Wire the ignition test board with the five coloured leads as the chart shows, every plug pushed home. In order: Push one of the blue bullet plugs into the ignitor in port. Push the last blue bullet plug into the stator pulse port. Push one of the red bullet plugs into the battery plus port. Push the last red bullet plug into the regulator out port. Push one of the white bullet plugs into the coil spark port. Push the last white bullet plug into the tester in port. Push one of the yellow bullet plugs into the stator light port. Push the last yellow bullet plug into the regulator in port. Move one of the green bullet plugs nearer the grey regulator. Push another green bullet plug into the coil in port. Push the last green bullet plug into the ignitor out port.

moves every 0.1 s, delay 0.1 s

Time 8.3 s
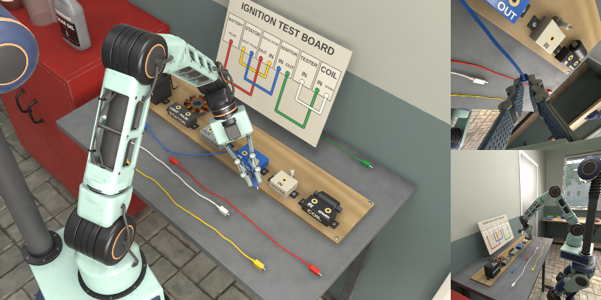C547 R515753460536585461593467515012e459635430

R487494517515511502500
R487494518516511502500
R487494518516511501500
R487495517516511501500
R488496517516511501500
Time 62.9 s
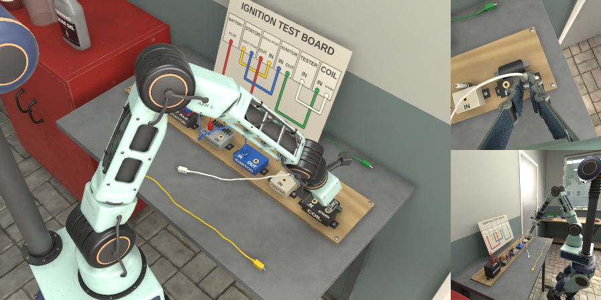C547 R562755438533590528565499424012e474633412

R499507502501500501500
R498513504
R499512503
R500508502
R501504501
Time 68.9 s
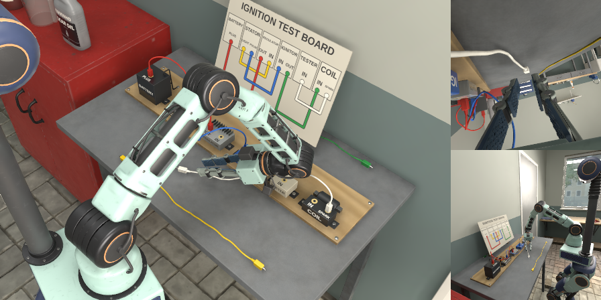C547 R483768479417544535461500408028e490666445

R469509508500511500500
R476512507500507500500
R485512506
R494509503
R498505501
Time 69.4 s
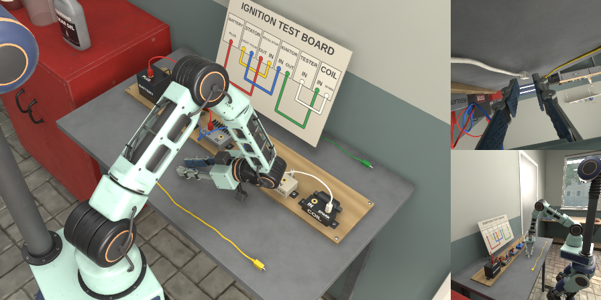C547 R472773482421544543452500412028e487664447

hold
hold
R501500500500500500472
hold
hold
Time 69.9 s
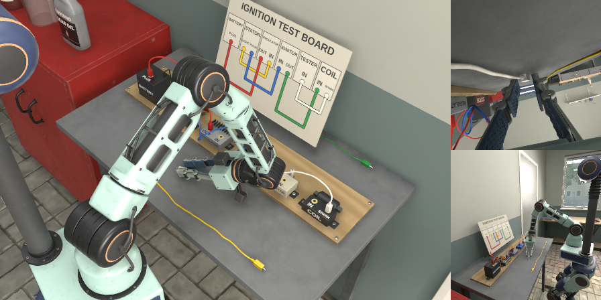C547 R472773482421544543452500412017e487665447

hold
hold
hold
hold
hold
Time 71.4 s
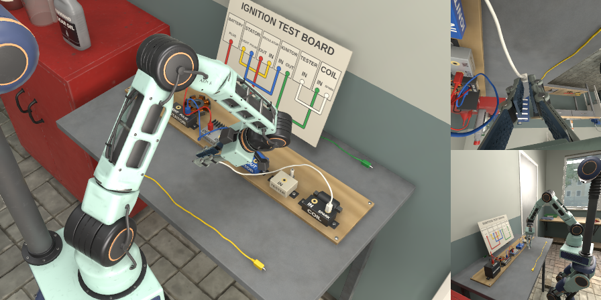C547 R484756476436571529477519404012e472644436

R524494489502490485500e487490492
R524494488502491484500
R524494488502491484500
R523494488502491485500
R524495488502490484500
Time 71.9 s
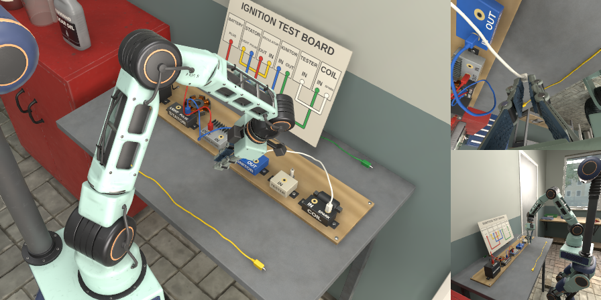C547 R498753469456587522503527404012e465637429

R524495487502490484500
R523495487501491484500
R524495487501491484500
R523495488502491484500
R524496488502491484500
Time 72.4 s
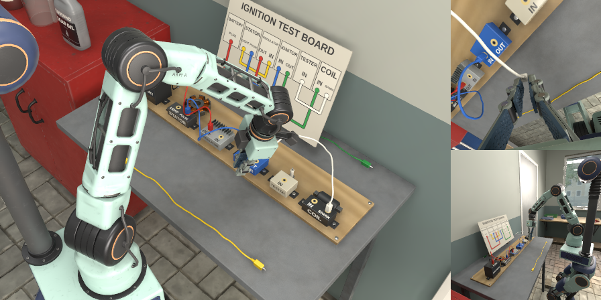C547 R511750462480596520529525408012e459632421

R523497489502491485500
R523498491502491484500
R522500493502491484500
R521501497502491484500
R521503501502491484500
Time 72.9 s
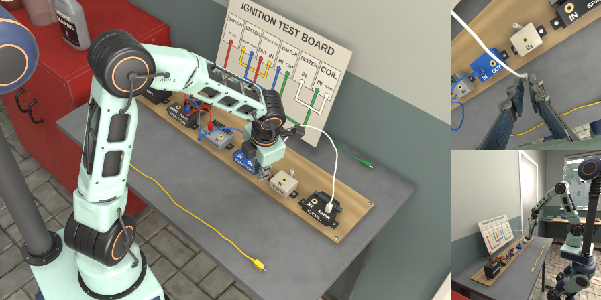C547 R523750458504597523550517415012e456628415

R521505504502491484500
R520507507502491484500
R519508509502491485500
R516509511502492486500
R513509511502493488500
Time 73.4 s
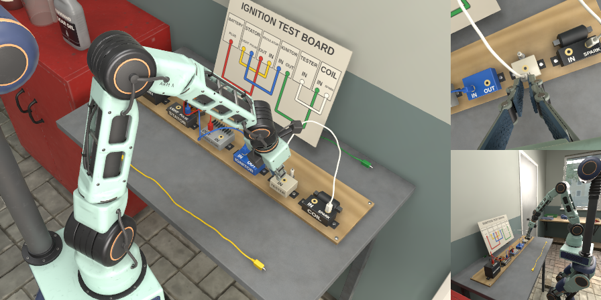C547 R533753461525593528566505425012e457628414

R507506506501496493500
R502501502
hold
hold
R500500500
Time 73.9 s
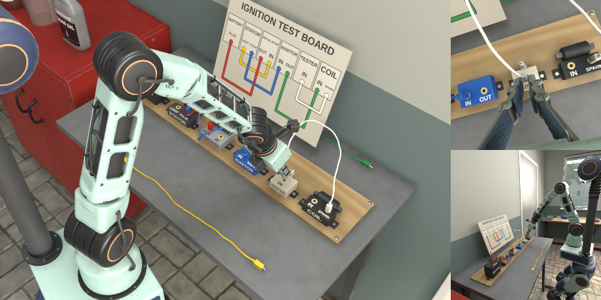C547 R536755464532590531570500428012e459629414

hold
hold
R500501500
R499507500501500500500
R499512500502500500500
R500512500502500500500
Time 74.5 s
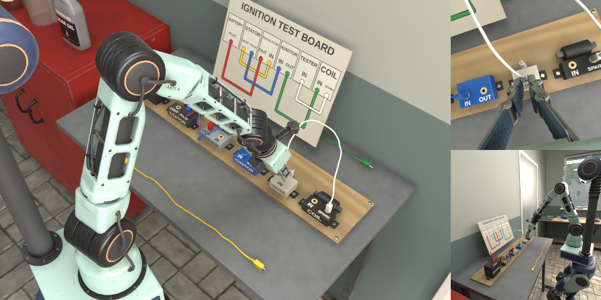C547 R535758464532589532570501428012e462630414

R501508501
R501505502
R501504502
R501505500
R500507500
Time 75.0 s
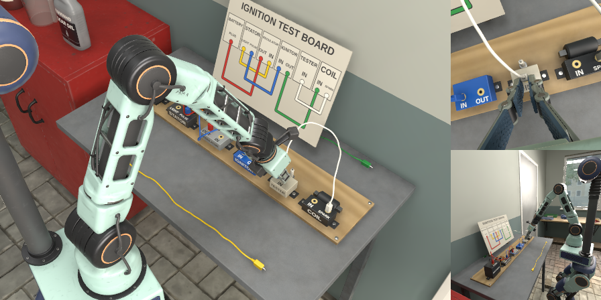C547 R536760464532589533570502428012e465631414

R500509500
R500512500e509504503
R501514500e510505504
R501515500
R500513499
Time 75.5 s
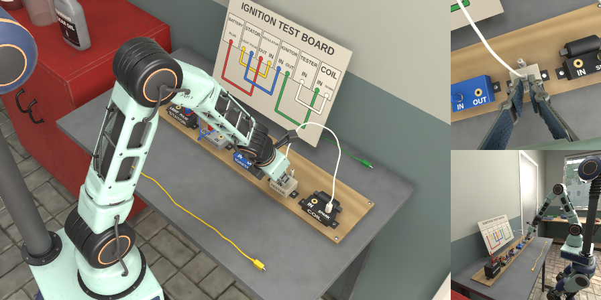C547 R536762464533588534570502428012e467631413

R500512499
R500508500
R500504500
R500501500
R500500500
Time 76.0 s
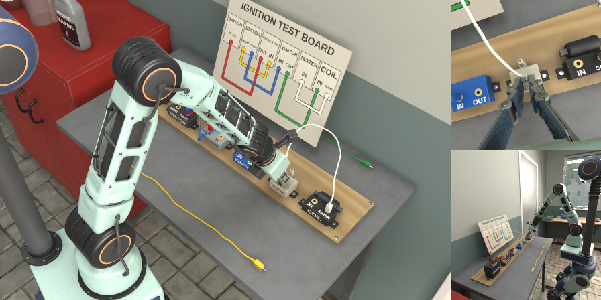C547 R536762464532589533570502428012e466631414

hold
hold
R500500500500500500512
hold
hold
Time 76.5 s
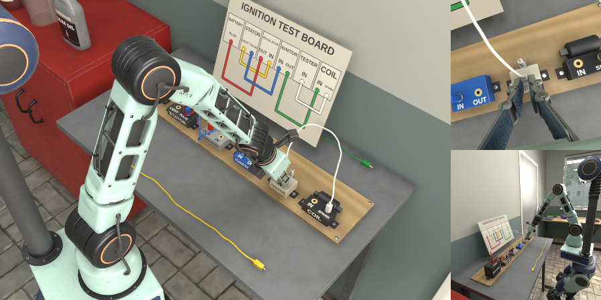C547 R536762464532589533570502428015e466631414

hold
R499498499
R495490494
R489482489500501501500
R484477485500504505500
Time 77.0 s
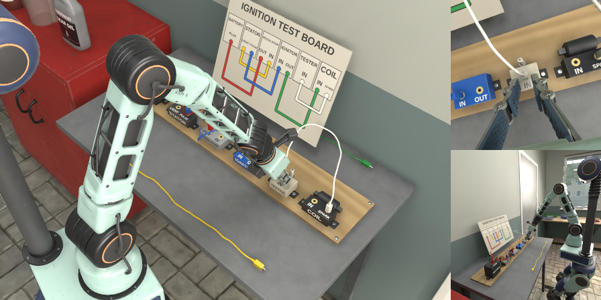C547 R533758462532589533569502428024e461629412

R482476483500507510500
R481480483500509514500
R481485486499510516500
R477489493499511516500
R473492499499511516500
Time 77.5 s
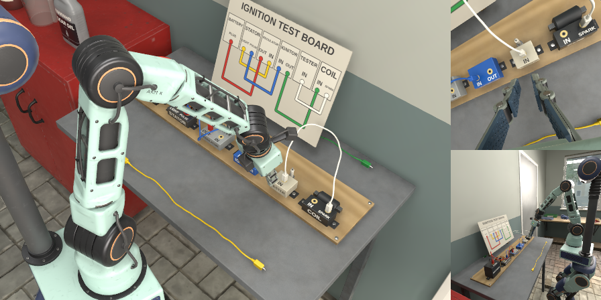C547 R523748455515595529554517418024e452625406

R468496505499511516500
R466499510499510516500
R464501513500510516500
R465502513500511517500
R466503512500511517500
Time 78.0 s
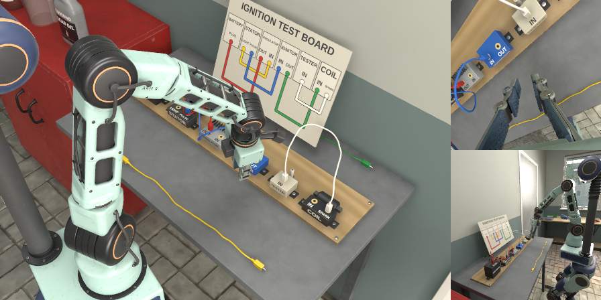C547 R504747460492596527529528409024e450625406

R467502512500510516500
R467502512500510516500
R466503512500510516500
R467503511500510516500
R467502511500511516500
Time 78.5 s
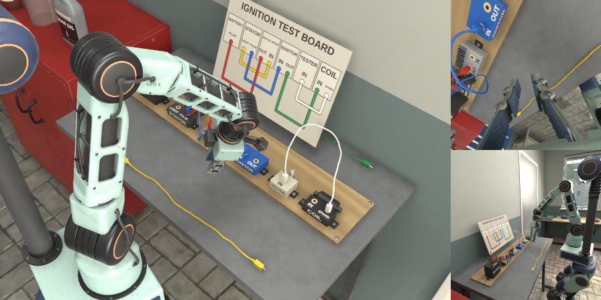C547 R488748466472591530505533406024e451626410

R468502512500511515500
R467503512500510516500
R466503511500510516500e502504513
R467503511500511516500
R466504511500511516500
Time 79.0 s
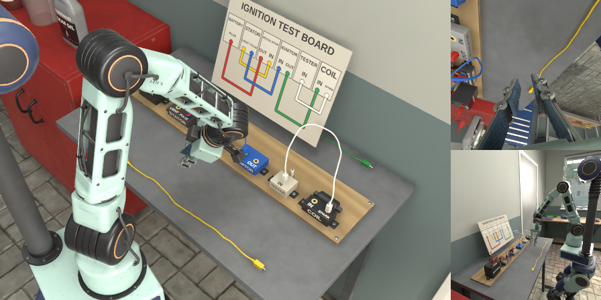C547 R468750473452579538474528408024e453628416

R468505511501510516500
R467507510501510516500
R468509509500511516500
R470513508500511516500
R474517507500511515500
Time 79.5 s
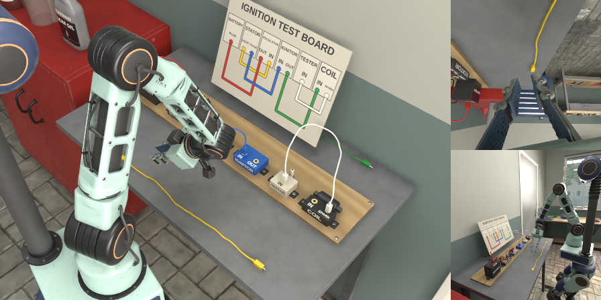C547 R452753478441565548451518415024e456631422

R477520505500510515500
R478523504500510515500
R483524502500509514500
R488520501500507511500e519529529
R493512500500505506500
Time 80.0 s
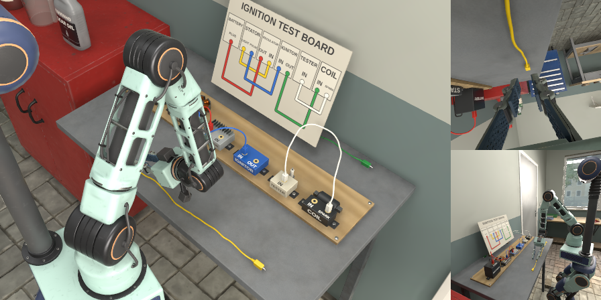C547 R441765480435547560433501426024e469647441

hold
hold
hold
R490502508500499500500
R480504516
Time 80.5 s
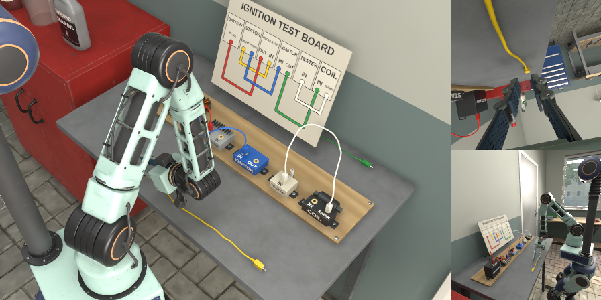C547 R438767482435545561432500427024e469648443

R475507521499499500500
R475509521500499500500
R481512515
R489513509
R495509505
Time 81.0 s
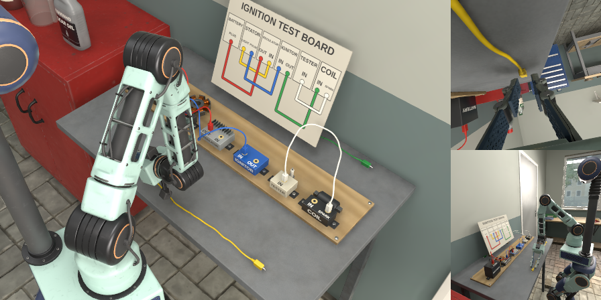C547 R428772491434546560433500426024e464653450

R499505501
hold
hold
hold
R500500500500500500476
hold
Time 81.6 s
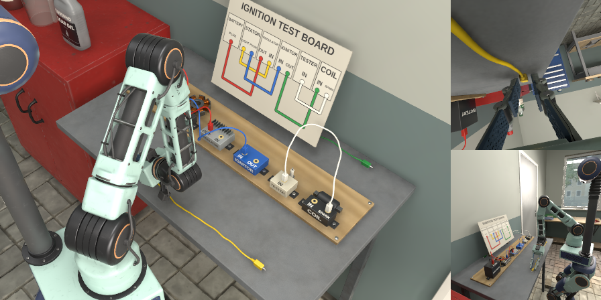C547 R427773491434546560433500426024e465654451

hold
hold
hold
hold
hold
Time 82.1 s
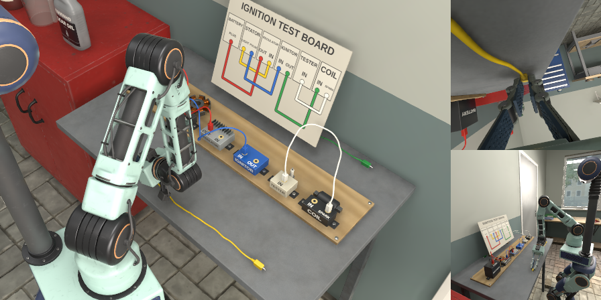C547 R427773491434546560433500426012e465654452

hold
R500490501500499498500
R501481502500497496500
R503477505500494491500
R505480508501491488500
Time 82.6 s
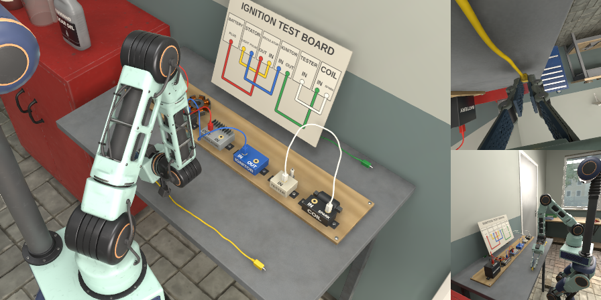C547 R428768491435549558435503424012e460646445

R506481510502489485500
R506483511502489485500
R507484512501489485500
R508486513501489485500
R508488514502489485500
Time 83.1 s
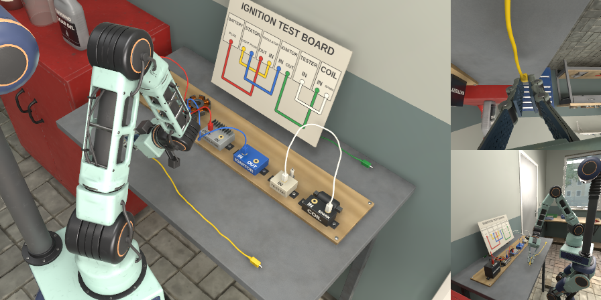C547 R431759497439565546455520413012e450635432

R508490514502489485500
R510491515502489485500e486494494
R510492515501489485500
R510493516501489485500
R511495516502489485500
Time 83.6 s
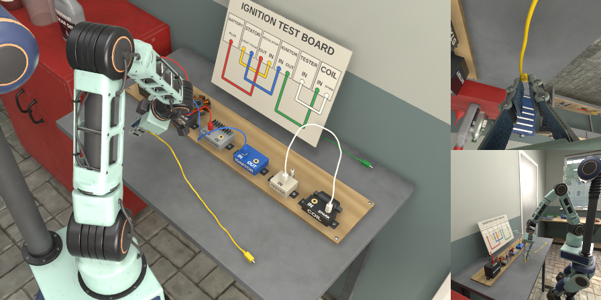C547 R436755504449578537479531407012e445632429

R511495516502489485500
R510495516502489484500
R510495516502489484500
R511495516502489485500
R511496516501490485500
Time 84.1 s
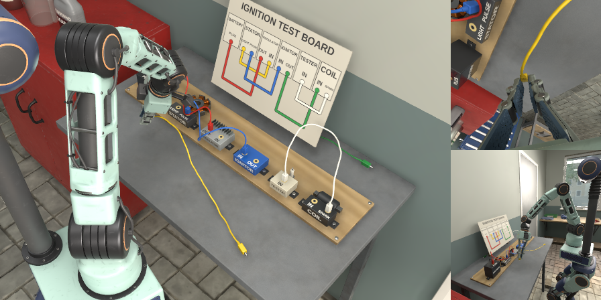C547 R443752513469590530512535407012e439633430

R510497515501490485500
R510497515502489485500
R510498515502489485500
R510499515502489484500
R510501515502489484500
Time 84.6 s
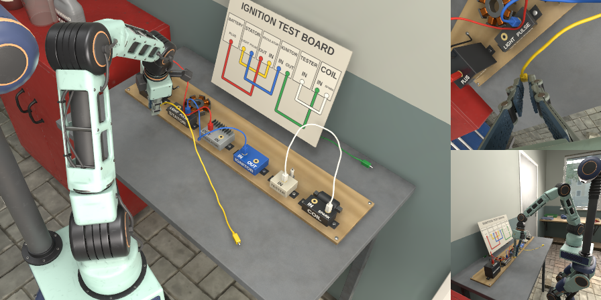C547 R448750521486595528537531413012e434634433

R510502515502489485500
R510503515502489485500
R510504514501489484500
R510504515502489484500
R510505515502489484500
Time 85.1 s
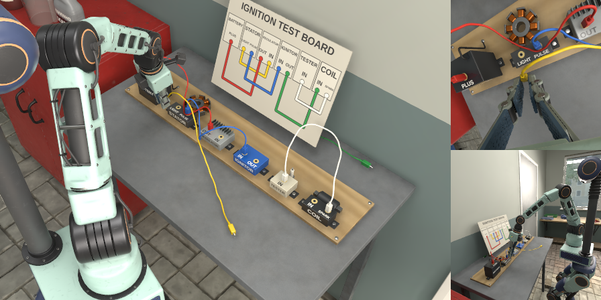C547 R454752529508595530562519424012e428637437

R510507514502489485500
R509508513502490486500
R508507512501491487500
R505504507501494491500
hold
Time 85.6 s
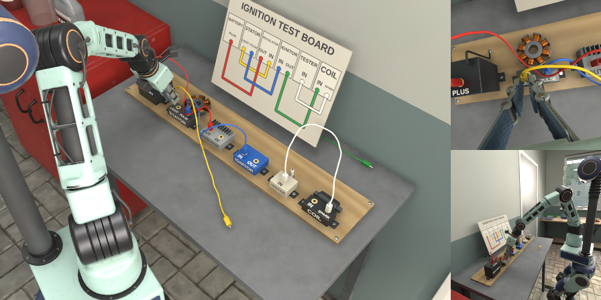C547 R459756537527589536580500439012e419643443

R501500500
hold
hold
hold
hold
R500506499501500501500
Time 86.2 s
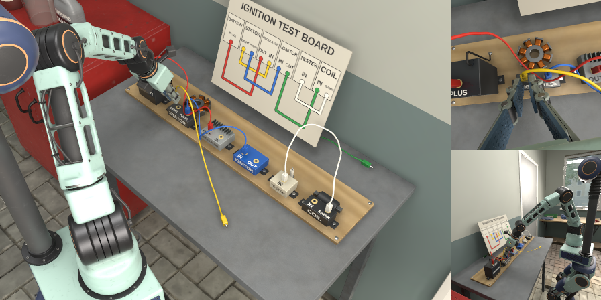C547 R460756537528589537580500440012e418643443

R501512498501500502500
R502513498
R502509501
R501505502
R501503502
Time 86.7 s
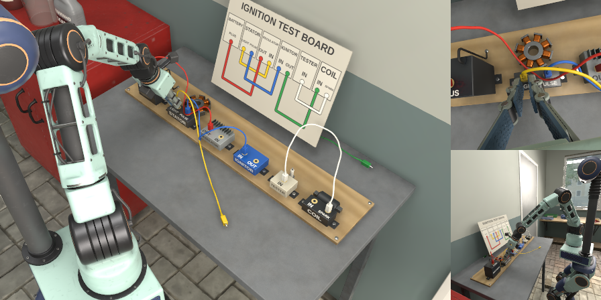C547 R460761537526589537580502440012e420644445

R501504500
R500507499
R500509499
R500511499
R500513499
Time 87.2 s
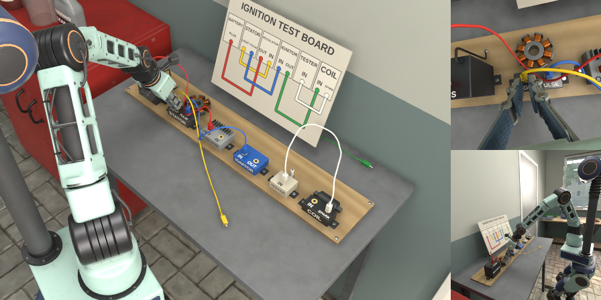C547 R460762537527588539580502440012e420645446

R500515499
R500513499
hold
R500507499
R500503499
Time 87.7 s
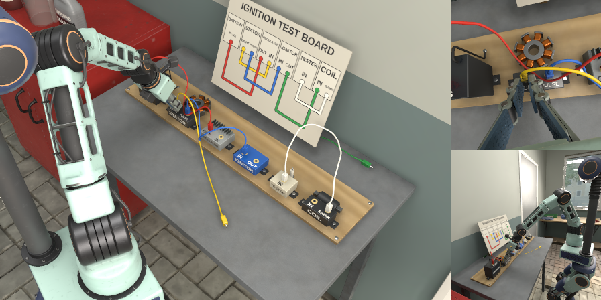C547 R460763537527588539580502440012e419646447

R500500499
R500499499
hold
hold
R500499499500500500512
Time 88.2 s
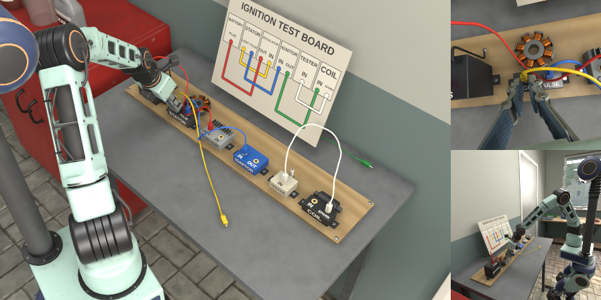C547 R460763537526589538580502440012e420645446

hold
hold
hold
hold
hold
R497495497
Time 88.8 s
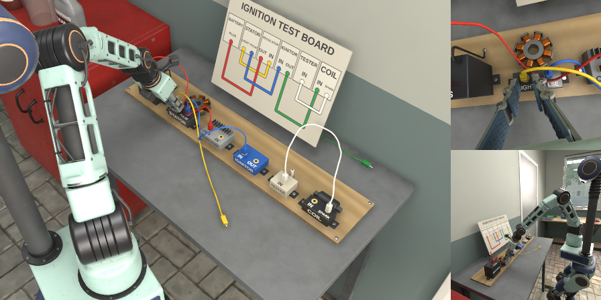C547 R460763537526589538580502440024e420645446

R493485490
R489477483497499501500
R486475479491496502500
R487477478486494502500
R490481479483493502500e506495493
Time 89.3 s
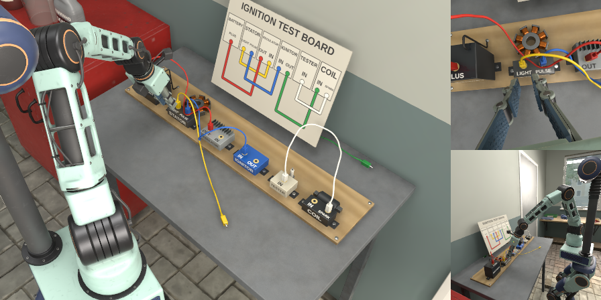C547 R455752528523593529583497444024e421638437

R497486477482492502500
R505491474482492503500
R513495470482492503500
R518498469482492503500
R521501468481492503500
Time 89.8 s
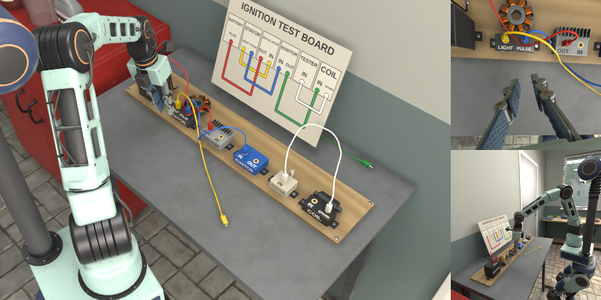C547 R458747513516599501591486460024e427638438

R521503469482492503500
R521503471482492502500
R522503470482492502500
R521503471482492502500
R521504470482492502500e506513517
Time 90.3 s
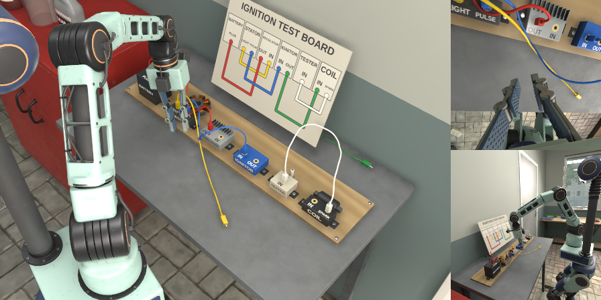C547 R469749497513595470596481480024e433642444

R520504472482492502500e505513517
R521504471482492503500e507513516
R522504470482492503500
R521504470482492502500
R520506470483492502500
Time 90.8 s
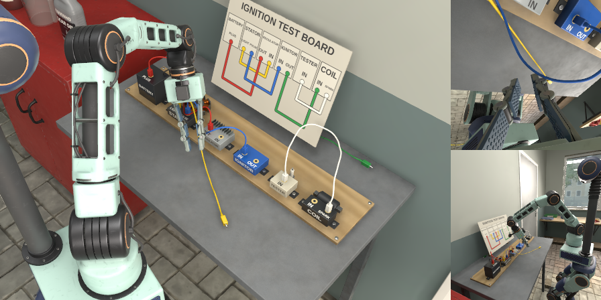C547 R480750481514581443599483501024e437649453

R519508471483492502500
R518512472482492502500
R515516475482492502500
R514519477482492502500
R512523478482492502500
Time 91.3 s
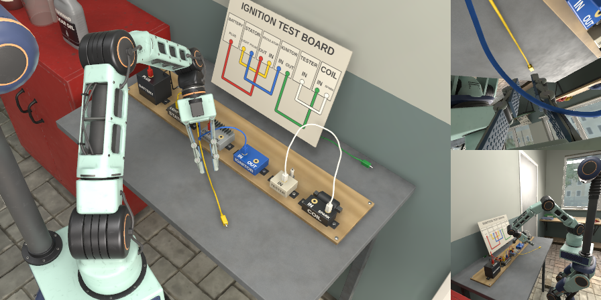C547 R489757466521560423598492520024e440660462

R509524482484492502500
R506523486486493502500e496531518
R504517491491495501500
hold
R500501499
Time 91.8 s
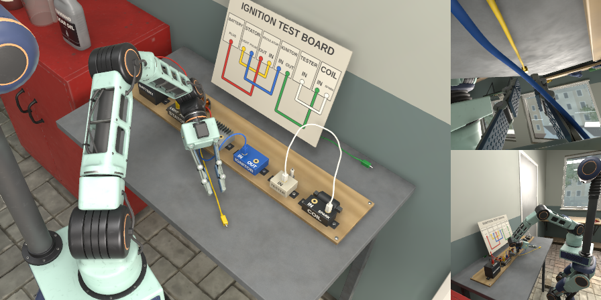C547 R492767460528543414595500531024e440673470

R499500500500500500500
hold
hold
hold
R503501492
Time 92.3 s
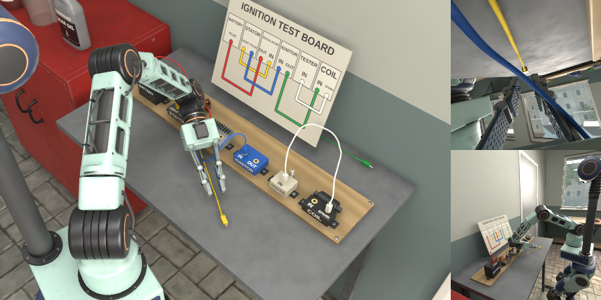C547 R492767460528543414595500531024e440673470

R506503483500499500500
R508504474
R509505471500499500500
R509506474500498500500
R507509480
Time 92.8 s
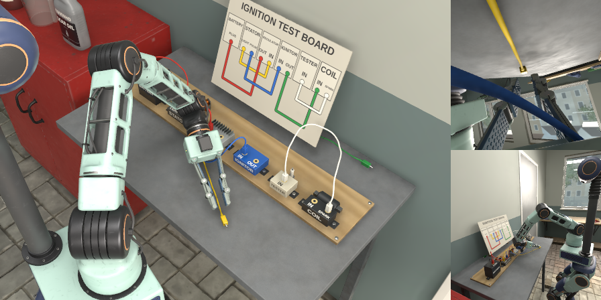C547 R496769449529543415595500532024e440670468

R504510487
R503510491
R501507495
R500504499
R500502500
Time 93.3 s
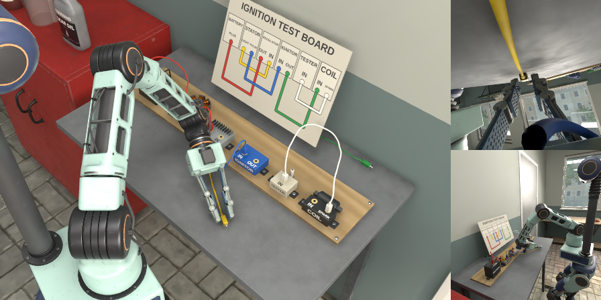C547 R497774443530543415594500533024e441670468

hold
hold
R500500500500500500476
hold
hold
hold
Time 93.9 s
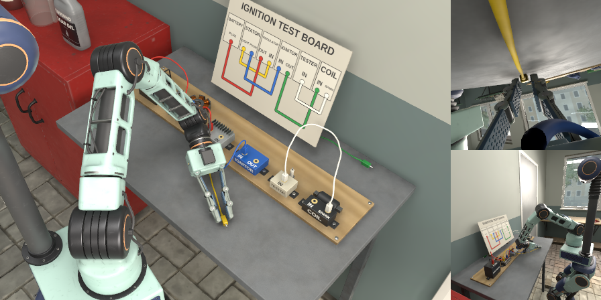C547 R497774443530543415594500533013e441671469

hold
hold
hold
hold
R500489502502501500500
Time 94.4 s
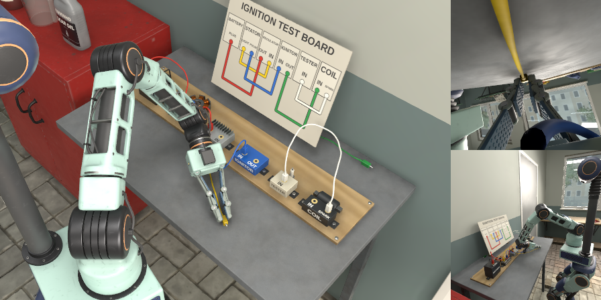C547 R497774443530543415594500533012e441671469

R499479504505502499500
R498475508510505498500
R497475512514507498500
R497478515516508498500
R496481517516509498500
